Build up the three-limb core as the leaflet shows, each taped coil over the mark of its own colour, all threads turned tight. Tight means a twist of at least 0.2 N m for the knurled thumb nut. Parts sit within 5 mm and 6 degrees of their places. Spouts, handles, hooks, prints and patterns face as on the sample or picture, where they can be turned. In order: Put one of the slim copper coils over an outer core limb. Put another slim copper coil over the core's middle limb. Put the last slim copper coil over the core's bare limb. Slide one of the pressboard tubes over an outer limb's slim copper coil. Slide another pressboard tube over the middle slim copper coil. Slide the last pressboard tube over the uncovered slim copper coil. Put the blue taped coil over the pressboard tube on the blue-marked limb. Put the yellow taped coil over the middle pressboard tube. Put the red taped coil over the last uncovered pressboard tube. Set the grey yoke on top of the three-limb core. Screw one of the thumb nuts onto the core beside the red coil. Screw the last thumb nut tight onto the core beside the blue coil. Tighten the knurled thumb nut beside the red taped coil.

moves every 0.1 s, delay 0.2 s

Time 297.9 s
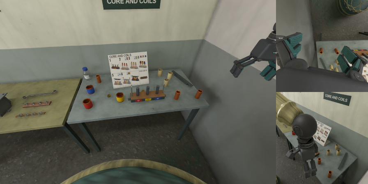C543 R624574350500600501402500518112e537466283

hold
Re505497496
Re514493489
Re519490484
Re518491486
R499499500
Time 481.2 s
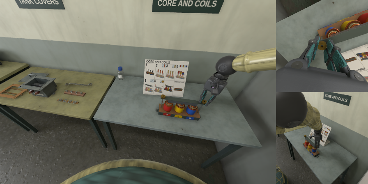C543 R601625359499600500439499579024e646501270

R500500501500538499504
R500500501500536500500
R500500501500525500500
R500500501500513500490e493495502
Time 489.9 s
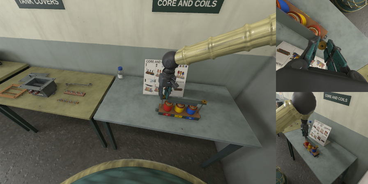C543 R541624372500600500400500491024e622506307

R500500500500497500500 B500500500
hold
hold
hold
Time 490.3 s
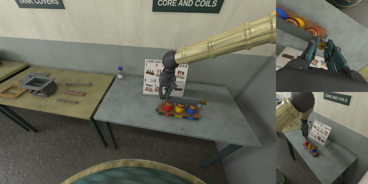C543 R541624372500600500400500500024e620504306

hold
R500500501500513500500
R500500502500528500500e488488499
R500501502500536499500
R500501503501538499500e481483498
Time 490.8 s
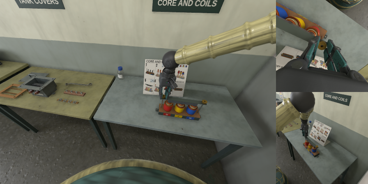C543 R541624372500600499400500504024e619504306

R500501503501539499500
R501501503501540500500
R501501503501540500500e477482496
R501501503501538499490
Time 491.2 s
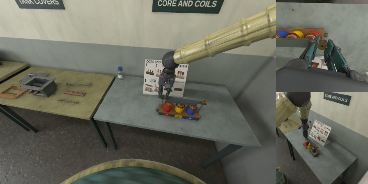C543 R541625372500600499414500551025e613498306

R501501503500527499500
hold
hold
hold
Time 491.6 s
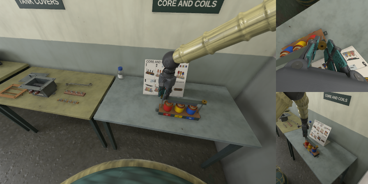C543 R541624372500600499441500581025e606492304

hold
R500500500500499500500
hold
hold
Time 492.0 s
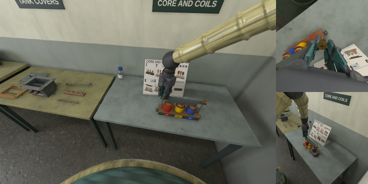C543 R541624372500600499446501584025e605491304

hold
R500500500500500500500
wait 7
R500500500500500500529
hold
hold
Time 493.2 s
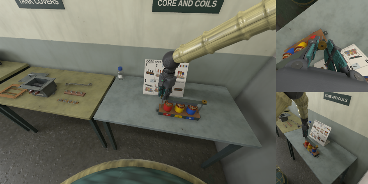C543 R541624372500600499446501584025e605491304

hold
R499499500
R500494501501502500500
R500486502501503500500
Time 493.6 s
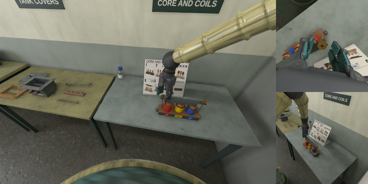C543 R541624372500600499446501584054e605491304

R500474501
R500464500e506489483
R500459500e508489480
R500457500e507489480
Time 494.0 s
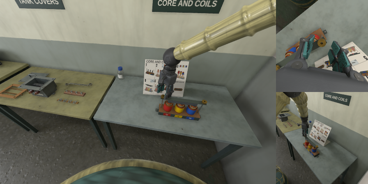C543 R541619372500600500448500586055e605488300

R500463500e505491484
R499472499e503493488
R499485500e501497494
Re500499498
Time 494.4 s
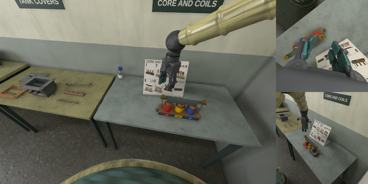C543 R541601372500600500448500586054e608484292

R500500500
R500500500
hold
hold
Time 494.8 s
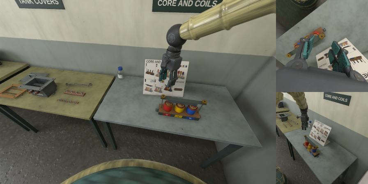C543 R541597372500600500448500586054e608482290

hold
hold
hold
hold
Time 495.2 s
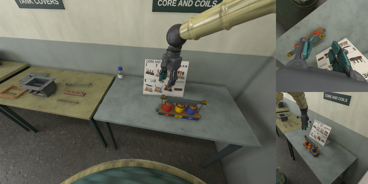C543 R541597372500600500448500586054e608482290

hold
hold
hold
hold
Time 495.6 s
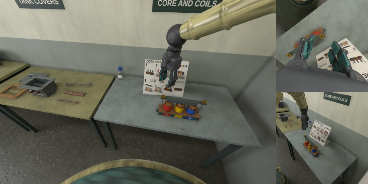C543 R541597372500600500448500586054e608482290

done
